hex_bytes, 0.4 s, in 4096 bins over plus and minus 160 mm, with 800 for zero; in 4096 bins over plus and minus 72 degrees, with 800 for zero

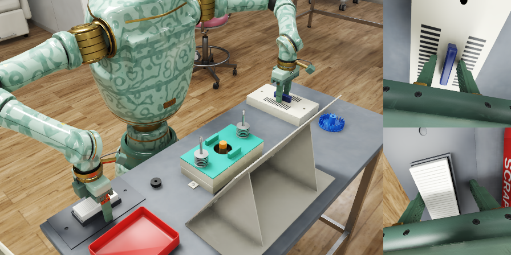R -266 720 652, 1 100 0, 70 0 -71, 79. L 318 688 1149, 0 100 -1, -71 0 -71, 37. Base. Camera 1536, -2 58 81, 100 3 0

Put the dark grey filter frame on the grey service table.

81880C69A8008008004987F281B6A5800800800A8B800800800
